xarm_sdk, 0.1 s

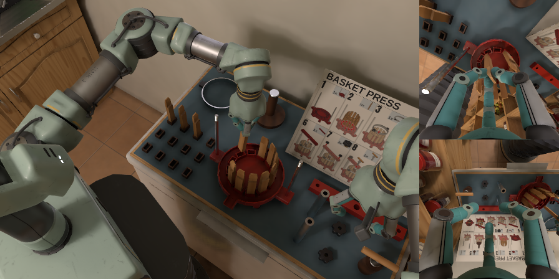R 488 -287 363, 0 0 -100, 23 97 0, 44, tips 0 -30 146, 26 15 146, -26 15 147. L 519 60 224, 0 0 -100, 99 -16 0, 5, tips 0 13 148, 7 -5 147, -8 -5 147. Base. Camera 141 -289 990, 31 42 -85, 78 -63 -3
right.set_servo_cartesian([487.5, -286.8, 362.9, 180.0, 0.0, 166.4])
right.set_gripper_position(264)
right.move_thumb(0.0, -30.3, 146.2)
right.move_index(25.8, 14.6, 146.3)
right.move_middle(-26.1, 15.2, 146.8)
left.set_servo_cartesian([519.0, 59.9, 224.0, 179.9, -0.1, 80.6])
left.set_gripper_position(27)
left.move_thumb(0.0, 12.8, 147.6)
left.move_index(7.3, -5.2, 147.1)
left.move_middle(-7.6, -5.1, 147.1)
base.move(0.0, 0.0, 0.0)

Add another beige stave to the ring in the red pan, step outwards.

right.set_servo_cartesian([487.4, -286.2, 362.9, 180.0, 0.0, 166.5])
right.move_thumb(0.0, -29.5, 145.7)
right.move_index(25.5, 15.4, 146.0)
right.move_middle(-26.3, 14.8, 146.1)
left.set_servo_cartesian([469.4, 43.5, 216.9, 180.0, -0.1, 51.6])
left.set_gripper_position(0)
left.move_thumb(0.0, 1.3, 142.3)
left.move_index(2.5, 4.7, 142.5)
left.move_middle(-2.8, 4.7, 142.4)
base.move(0.0, -0.1, 0.0)
